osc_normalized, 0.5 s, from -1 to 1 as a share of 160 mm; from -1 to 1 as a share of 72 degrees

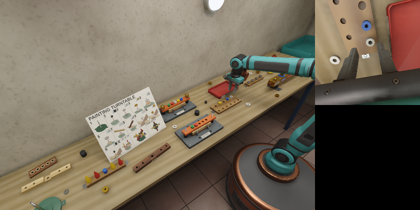R 269 402 96, -1 0 -100, 61 79 0, 35. Base. Camera -840 478 840, 69 34 -64, 36 -93 -11

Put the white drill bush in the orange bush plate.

[0.030, -0.014, -0.145, 0.000, 0.000, 0.000, 0.37, 0.000, 0.000, 0.000]
